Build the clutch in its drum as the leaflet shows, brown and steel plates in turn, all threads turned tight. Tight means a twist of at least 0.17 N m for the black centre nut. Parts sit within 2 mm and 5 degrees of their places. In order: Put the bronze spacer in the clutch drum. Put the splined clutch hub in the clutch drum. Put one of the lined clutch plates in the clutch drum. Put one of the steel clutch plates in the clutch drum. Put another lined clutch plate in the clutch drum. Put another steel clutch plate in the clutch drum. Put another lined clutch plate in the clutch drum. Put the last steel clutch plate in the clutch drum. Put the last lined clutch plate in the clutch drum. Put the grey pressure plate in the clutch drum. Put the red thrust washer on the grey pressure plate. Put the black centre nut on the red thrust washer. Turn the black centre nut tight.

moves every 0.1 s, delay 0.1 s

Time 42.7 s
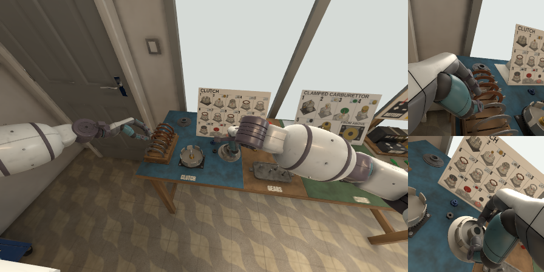C546 R529625351500600500509500600011t524536633i526578635m509555580e634587284 L422629379571571499493505400012t521458654i530425654m506425654e332557258 E506546

R442489510e447506542
R443490510e446504539
R443490510501501500500e445502535
R446493510501501500500e447502530
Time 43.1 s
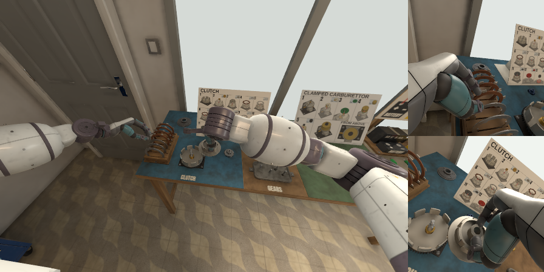C546 R505621355500600499510501600011t524536633i526578635m509555580e613590301 L422630379571571499493505400012t521458654i530425654m506425654e332557258 E506546

R454506508e455506520
R466521506e468511510
R482525503e484512501
R495521501e496510496
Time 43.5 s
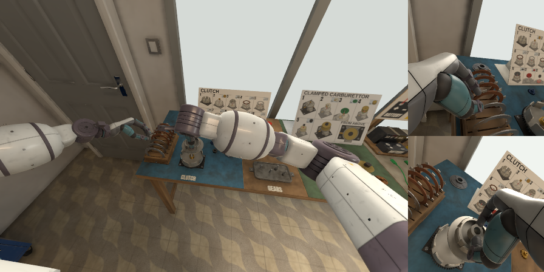C546 R486623359500600500511500599011t524536633i526578635m509555580e595593310 L422630379571571499493505400012t521458654i530425654m506425654e332557258 E506546

R502512500e502506495
Re502501498
hold
hold
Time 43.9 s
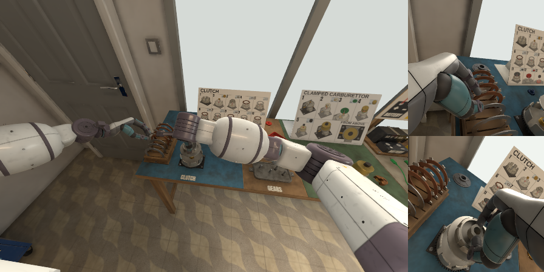C546 R484629359500600500511500599011t524536633i526578635m509555580e593595310 L422629379571571499493505400012t521458654i530425654m506425654e332557258 E506546

R501504499500502502500
R502509499500504503500
R502515499500503503500
R501516500
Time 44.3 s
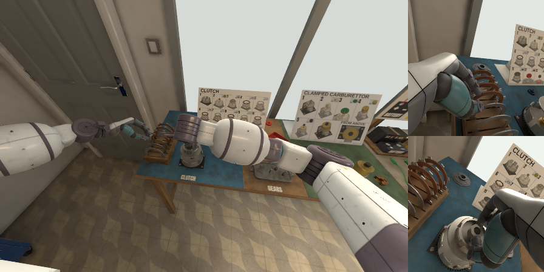C546 R485631359498600500514500599011t524536633i526578635m509555580e594597308 L422630379571571499493505400012t521458654i530425654m506425654e332557258 E506546

R500515500
R500512500
R500507500
hold
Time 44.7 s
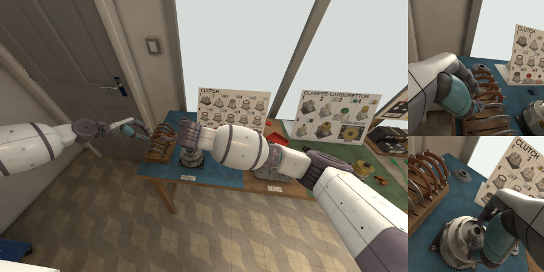C546 R485637359497600500514500599011t524536633i526578635m509555580e595601306 L422629379571571499493505400012t521458654i530425654m506425654e332557258 E506546

hold
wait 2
R500501499
R499504499
R499505500
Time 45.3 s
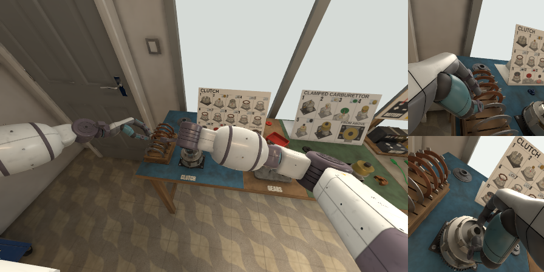C546 R485638359497600500514500599011t524536633i526578635m509555580e595601305 L422629379571571499493505400012t521458654i530425654m506425654e332557258 E506546

R500505500
R500505500
R500506500
R500505500
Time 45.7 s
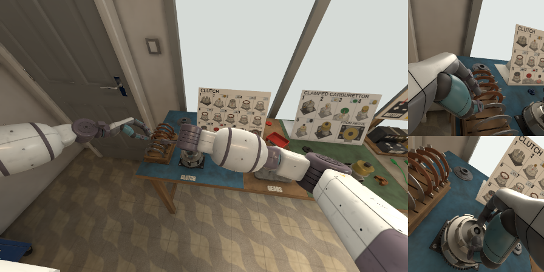C546 R485640359497600500514500599011t524536633i526578635m509555580e595602305 L422629379571571499493505400012t521458654i530425654m506425654e332557258 E506546

R500505500
R500505500
R500505500
R500505499
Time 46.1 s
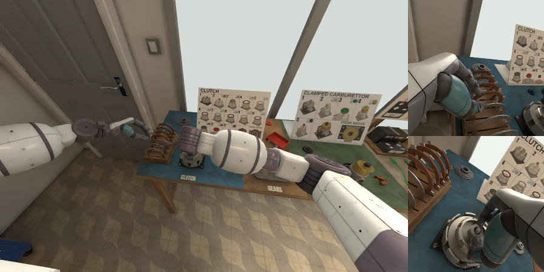C546 R485643359497600500514500599011t524536633i526578635m509555580e595603304 L422629379571571499493505400012t521458654i530425654m506425654e332557258 E506546

R500505499
R500505500
R500505500
R500505500
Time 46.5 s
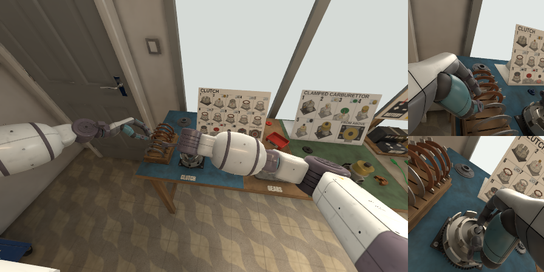C546 R485645359497600500514500599011t524536633i526578635m509555580e595604303 L422630379571571499493505400012t521458654i530425654m506425654e332557258 E506546

R500505499
R500505499
R500505500
hold
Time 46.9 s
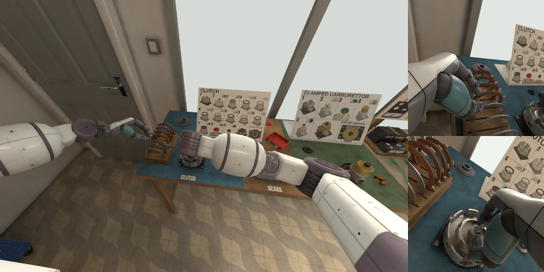C546 R485647359496600500514500599011t524536633i526578635m509555580e595605303 L422629379571571499493505400012t521458654i530425654m506425654e332557258 E506546

R500500500500500500500
hold
hold
hold
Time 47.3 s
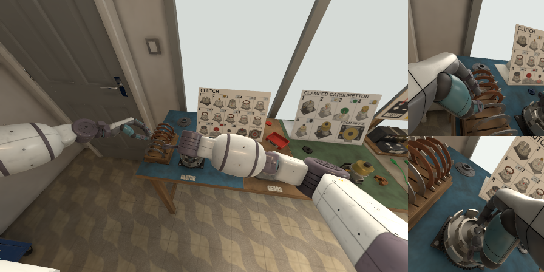C546 R485647359496600501514500599011t524535633i526578635m509555580e595606302 L422630379571571499493505400012t521458654i530425654m506425654e332557258 E506546

hold
Rt502517493i503483491m500501499 L501500501
Rt501508497i502491497 L505502507500501501500
Rt500499500i500499500m500499500 L509504512500502501500
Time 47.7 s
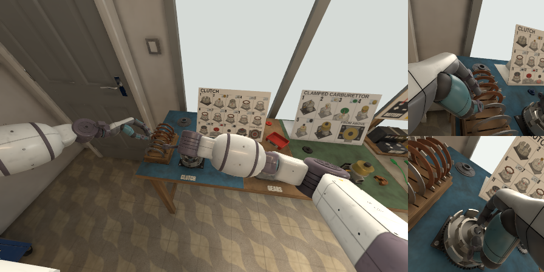C546 R485647359496600501514500599011t524535633i526578635m509556579e595606303 L422630379571571499493505400012t521458654i530425654m506425654e332557258 E506546

Ri500501500m500499501 L509506511500502501500
R500498500t500499500 L507508507
R500488500t500499500i500501500 L504509503
R500476500t500498500 L502509501t500497499i500501500m500501500
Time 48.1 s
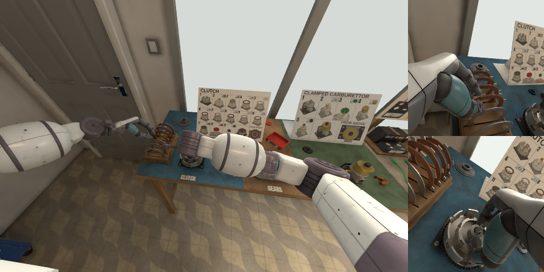C546 R485646359496600500514500599013t524534633i526580636m509555580e595605302 L425632383570571497491505401012t521458654i530425654m506425654e334561263 E506546

R499467500t500495500i499505500m500500501e499486510 L501506501t500493499i500504500m500505500
R500466500t500494500i499508499m500499507e498484511 L501503501t500494500
R500471501t500497500m500500507 Li500505500m500505500
R500481501m500500508 L501501502t500497500i500505500m500505500
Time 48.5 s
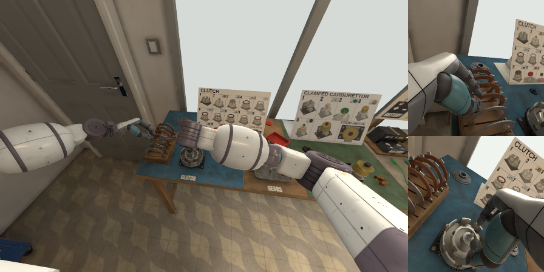C546 R485634359496600501514500599021t524528633i525586635m509554584e594601306 L426634384570571498491505401003t521453653i530429654m506429654e335562264 E506546

R500490500i500501500m500500507 Lt500496500i500505500m500502500
Lt500498500i500501500
R500500500 Lt501487495i500507497m500503498
Lt503475489i499514493m500508496
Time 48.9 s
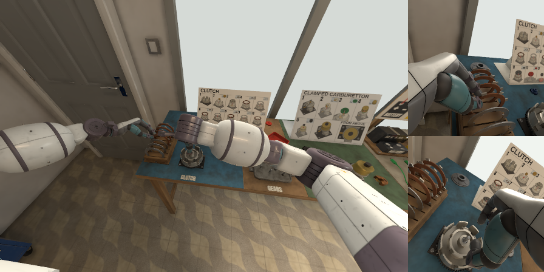C546 R485630359496600501514500599022t524528633i525588635m509554592e594599307 L426634384570572497491505401000t521452654i530432655m506431655e335562264 E506546

Rm500500501 L500500500t504468485i499520490m500510494
hold
Lm501510495
R500499500t501498500i500502500 L500498500
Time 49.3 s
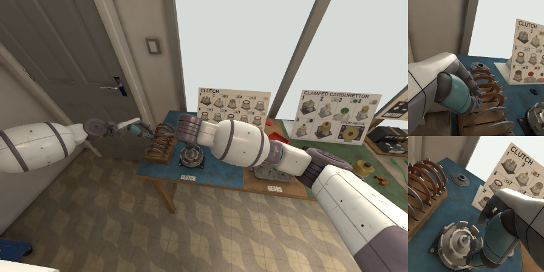C546 R485630359496600500514500599022t524528633i525588635m509554593e594599307 L426634384570572497491505401000t521450653i528432654m505432654e335562264 E506546

R503495498504501503500t500494502i499505502 L500487500
R506490497508501505500t499492507i498507507 L501475500
R510486495512502507500t497490513i497508512 L507468499499500500500
R511483495515502509500t497490515i497510516 L517467497498499499500
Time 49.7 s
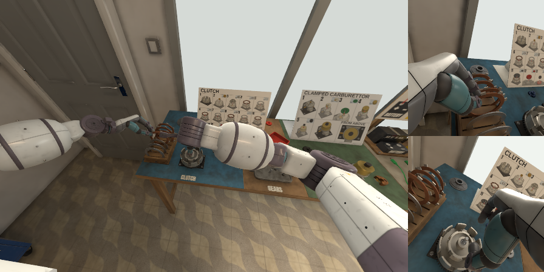C546 R486627358492599508516494599032t523521638i523595640m509554593e597600305 L426628384570571498491505400000t521450653i528432654m506432654e335560263 E506546

R511483494516502510500t499492512i498510512e525504483 L530469496496497499500
R511483495515502510500t501489507i500506506e524504483 L539471496493496499500
R511483495515503509500t502489503i500510502e522505483 L543476493490495498500
R510486496514503509500t501490500i500511500 L539482491487492497500
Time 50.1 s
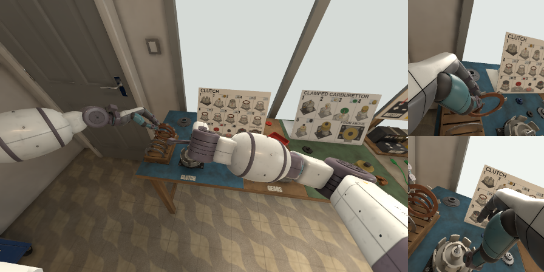C546 R490619357479593529521475595052t522508653i521607655m509554593e606601299 L439615382571570495496498400000t521450653i528432654m506432654e335557266 E506546

R507489496511501507500t500489500i500512500 L531492490486490496500
R504493497507501504500t499488499i501511499 L522500490485490496500
R501496499t499490499i501509499 L517505489484491496500
R500499500501500501500 L515506489484491496500
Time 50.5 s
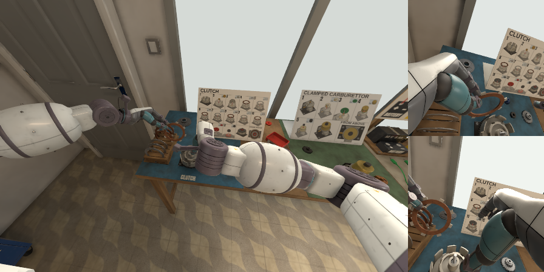C546 R492615356473586542525464590074t522493653i521623654m509554593e612604293 L451613378576565491508477403000t521450653i528432654m506432654e336557271 E506546

L515507489484490496500
L515507488485490496500e504500508
Rt500499500 L516506488485490496500
L516505489485491496500
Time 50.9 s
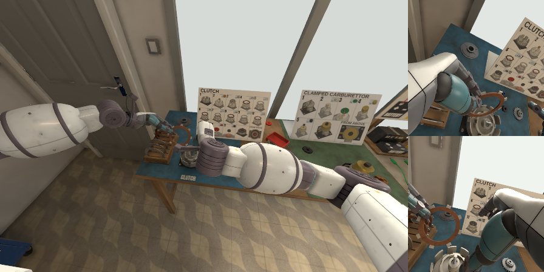C546 R492615356472586542525464590080t522490652i522627654m509554593e613604293 L458615373581557489520456412000t521450653i528432654m506432654e338559273 E506546

L516507488484491497500
R500501501 L515507489484490497500
L516507489484490496500
L518509490484491496500t504471487i501520491
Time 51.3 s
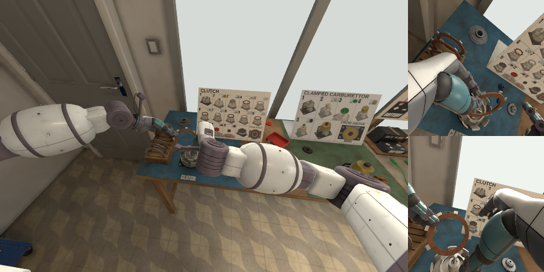C546 R492615356472586542525464590080t522489653i522627654m509554593e613604293 L465618368586550489528436428000t521450653i528432654m506432654e340560277 E506546

L520511492485491497500
L521514495486492497500
L517512497489494498500
L512508499493496498500
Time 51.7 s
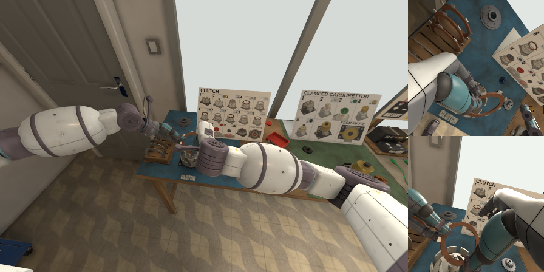C546 R492615356472586542525464590080t522489653i522627654m509554593e613604293 L473622365590543491532421447000t521450653i528432654m506432654e344564283 E506546

L505503500497498499500
L502501499499499500500
hold
L500500500
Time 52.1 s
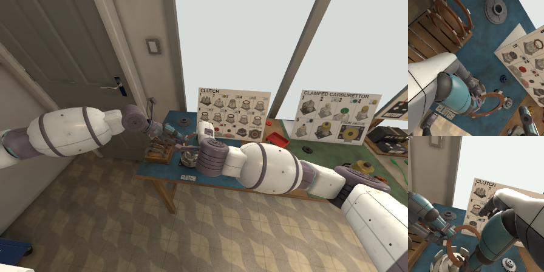C546 R492615357472586542525464590080t522489653i522627654m509554593e613604293 L475624365590542491533419452000t521450653i528432654m506432654e346566285 E506546

R500500500
hold
R499507502499500500500 L500500500
R498520506498499501500e501505496
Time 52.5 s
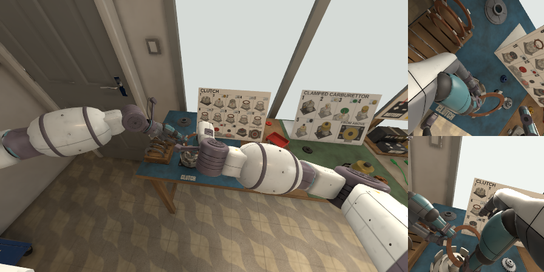C546 R492615356472586542525464590080t522489653i522627654m509554593e613604293 L475624365590542491533419452000t521450653i528432654m506432654e346566285 E506546

R497529509e501507494
R496529510499499501500e499508494
R495524509e497507496
R495519508
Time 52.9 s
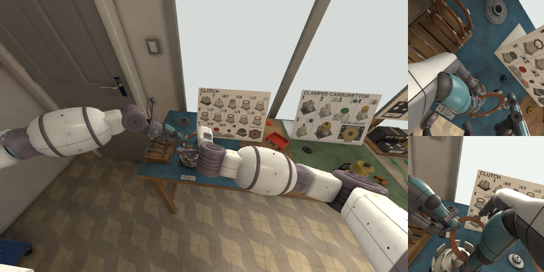C546 R491626360471587540525466591080t522489653i522627654m509554593e612606291 L475623365590542491533419451000t521450653i528432654m506432654e346566285 E506546

R496512505
hold
R500501500
hold
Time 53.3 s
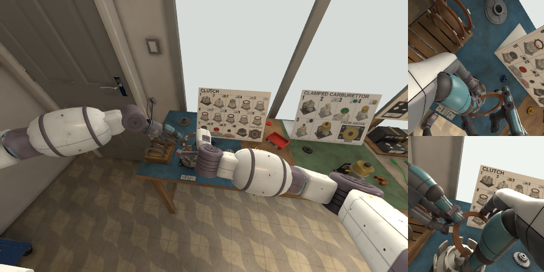C546 R490630362471587540525466591080t522489653i522627654m509554593e611609290 L475624365590542491533419451000t521450653i528432654m506432654e346566285 E506546

Rt500506501
Rt500508501
Lt503471487
Rt499500500i500499500
Rt500504501i500493502m500500499
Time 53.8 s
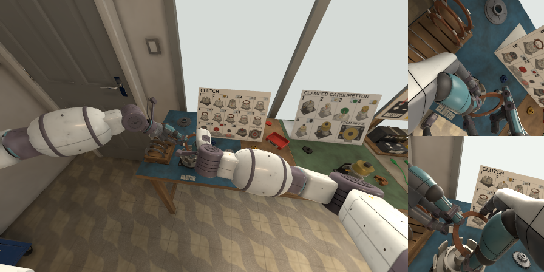C546 R490630362471587540525466591074t522495653i522627654m509554593e611609290 L475624365590542491533419451000t521450653i528432654m506432654e346566285 E506546

Rt501510502i500488503m500499496
Rt501515502i500486503
Rm500500496
Rt501516501i500488502m500500496
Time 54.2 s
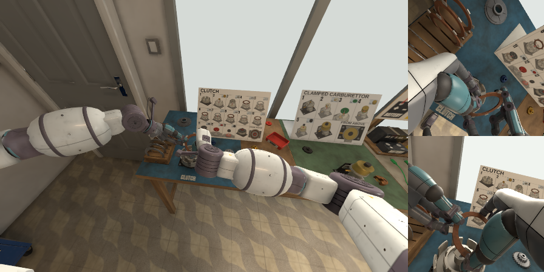C546 R490630362471587540525466591070t521496654i522621655m509553589e611609290 L475624365590542491533419452000t521450653i528432654m506432654e346566285 E506546

Rm500500496
Rm500500496
Rm500500496
hold
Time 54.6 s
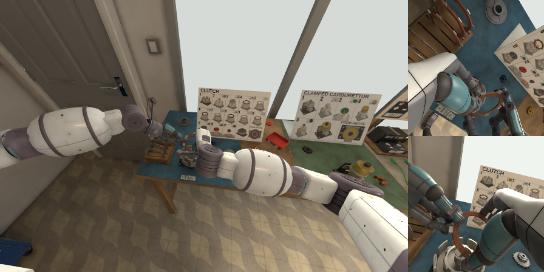C546 R490630362471587540524466591069t521498653i522621655m509554584e611609290 L475623365590542491533419452000t521450653i528432654m506432654e346566285 E506546

Rm500500496 Lt501485494i501511496m500505498
Lt499500500i500501500m500501500
Lt500501500i500499500m500499500
Rm500502499
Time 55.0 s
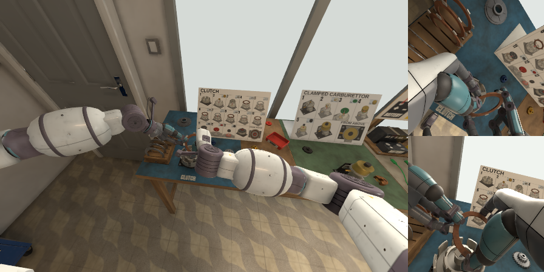C546 R490630362471587540524466591069t521498653i522621655m509554580e611608290 L475623365590542491533419452000t520452653i528432654m505432654e346566285 E506546

Lt500500499i500499500m500499500
Li500499500m500499500
Lt500504500i499495500m500495500
Lt500508500i500492500m500493500
Li501494500
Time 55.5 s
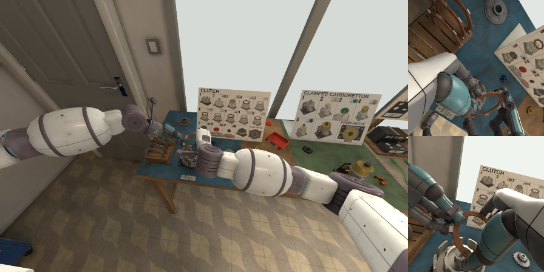C546 R490630362471587540525466591070t522498653i522622655m509556579e611608290 L475624365590542491533419451006t521454653i527427654m505428654e346566285 E506546

Li502498500
hold
hold
L492496501
L478490502t501500501
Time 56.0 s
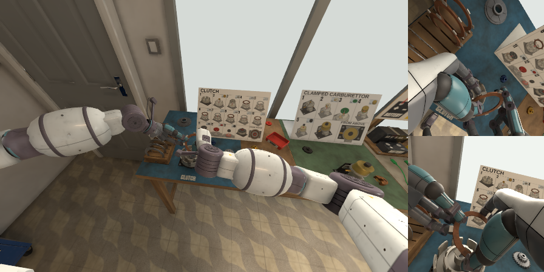C546 R490630362471587540525466591070t522498653i522622655m509556579e611609290 L475624365590542491533419451016t521460652i529424654m505424654e346566285 E506546

L467487504503502501500t501498501i500502501m500502501e486483482
L465489505507506503500t501498500i500501500m501501500
R499500500498498498500 L469494505511509506500t501490497i500507498m501504499
R498501500496495496500 L474498505513510507500t500499500i500501500m500501500
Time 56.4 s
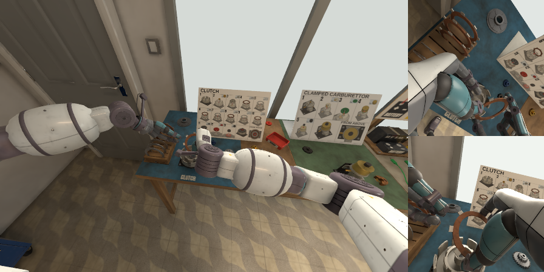C546 R490630362470587540525466591070t522498653i522622655m509556579e611609290 L464619367589544490533422447014t521459653i529425655m506425655e341560279 E506546

R497501500493492493500 L478500505514511508500
R495502499491490491500 L479501505515512508500
R494501499490488490500e499477518 L479501505515512507500
R493501499490487490500e498475518 L478502504515511507500
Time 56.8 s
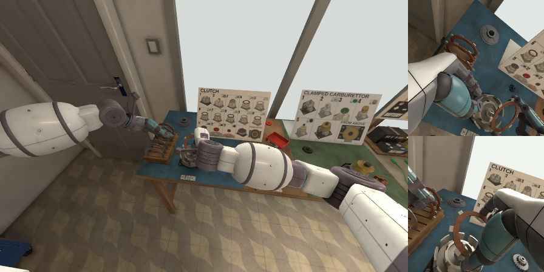C546 R488631361475592530512473595070t522498653i522622655m509556579e611604294 L453619368582556487531438428011t521458653i529426655m506426655e338558273 E506546

R493501499489488490500 L478501504515511508500
R493501499489488490500 L479501504515511508500
R494502499489488490500 L479502504515511507500
R494502499490487490500 L478501504515511507500
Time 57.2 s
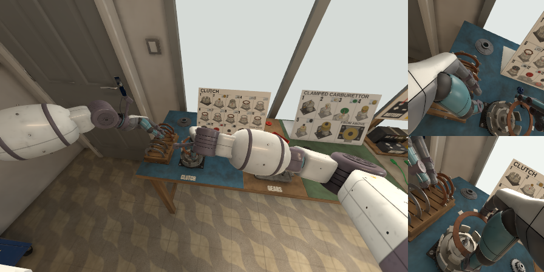C546 R486632360486598512492487599070t522498653i522622655m509556579e609595301 L444620370572568487523459412011t521458653i529426655m506426655e335556268 E506546

R493503499490488490500 L479500504515511508500
R494506499492490491500 L479501504515511508500
R496511499494493494500e492492509 L479502504515511507500
R498515499e497500502 L478502504514511507500
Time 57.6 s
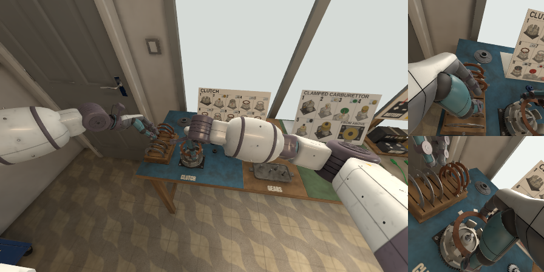C546 R484634359499600498475502597070t522498653i522622655m509556579e604588308 L435621372562578492511481402011t521458653i529426655m506426655e333553263 E506546

R500513500e499504499 L480503503514511508500
R501507500 L483506502514511507500
L489512501511508505500
L497517501506504502500
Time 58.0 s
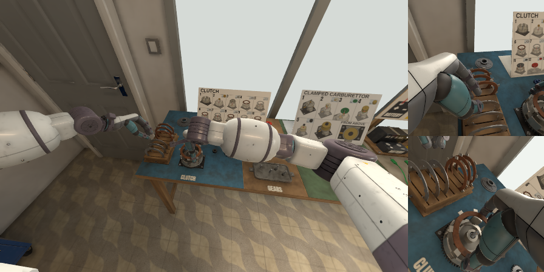C546 R484639358501600495472505596070t522498653i522622655m509556579e603589308 L426623374552585499496501400011t521458653i529426655m506426655e331551258 E506546

L503517500
L503509500500500500500
hold
hold
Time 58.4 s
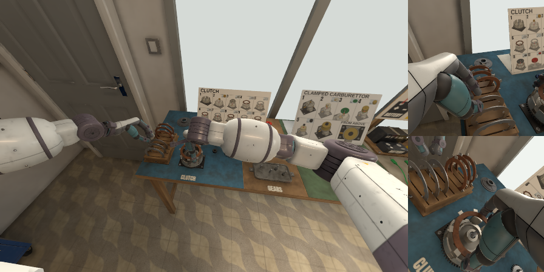C546 R484639358501600495472505596070t522498653i522622655m509556579e604589308 L426628374551586501492506401011t521458653i529426655m506426655e332553258 E506546

L500500499
R500500500500500499500 L500504503500501500500
R500501501502500498500 L501509508500502500500
R500503501502500498500 L503512509
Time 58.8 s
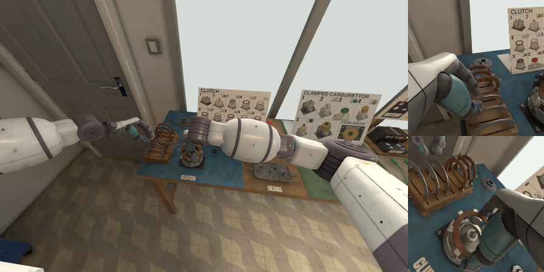C546 R484639359502600495472505596070t522498653i522622655m509556579e603589308 L426629374550586501491507401011t521458653i529426655m506426655e332553259 E506546

R500505501 L504511506500501500500
R500504500t500512501i500492502m500500499 L505509502500501500500
Rt500510502i500494502 L504508500
Rt500505501i500496501 L503506499t500497500i500504500m500504500
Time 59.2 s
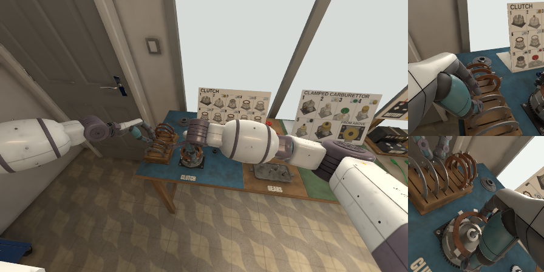C546 R484640359504600497472504596070t522498653i522622655m509556579e603589308 L427633376550586500489506401011t521458653i529426655m506426655e333556262 E506546

Rt500499500i500498501m500500501 L501503499t500495500i500506500m500505500
Rm500500501 L500501499i500506500m500505500
Rt500499500i500499500 L500500499t500495500i500506500m500505500
Ri500499500 Lt500496500i500505500m500505500
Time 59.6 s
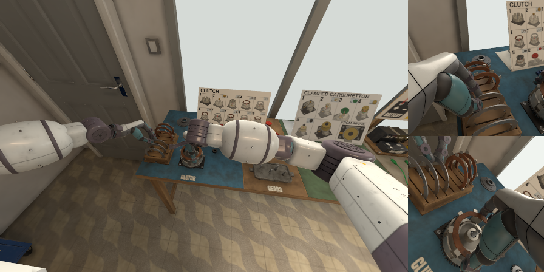C546 R484640359503600497472504596073t522496653i521624654m509556579e603589308 L428635376550586500489506401002t521454653i529431655m506430655e333556262 E506546

Rt500499500i500501500 Lt500500499i500502499m500501500
Rt500496500i500504499m500500501 Lt501488496i500509496m501503498
Rt500493499i500505499m500499506 Lt503476490i500516493m501507496
Ri500503499m500500507 Lt504468486i499520491m501510495
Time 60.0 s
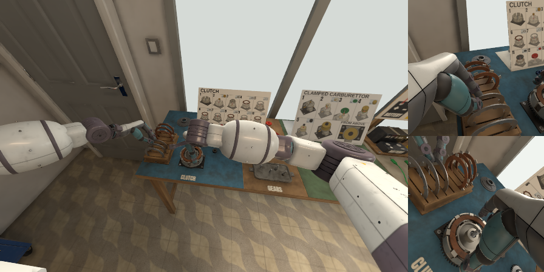C546 R484640359503600497472504596076t522494653i521625654m509556579e603589308 L428635376550586500489506401000t521453653i530434655m506433655e333556262 E506546

Ri501500500m500500507
Rt500501500i500499500m500500507 L500499500i499521491m500510495
R501490500501500500500t500501500m500499506 L500491500i503521491
R502475500502501501500 L500478500i500521490
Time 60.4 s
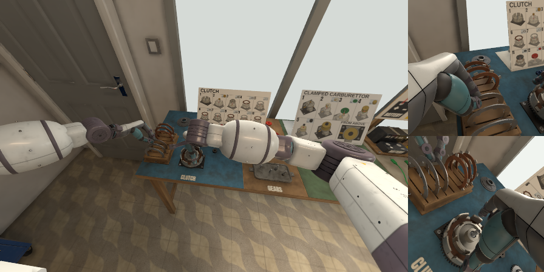C546 R484640359503600497472504596080t522489653i522624654m509555588e603589308 L428635376550586500489506401000t521451652i529435655m506434654e333556262 E506546

R504468499505503504500m500500502e510490498 L506467499499500500500e498488498
R508473496510506508500e518498490 L514464497498499500500
R511478495513507511500 L526465497496497498500
R512482495514507511500 L536469495493495497500
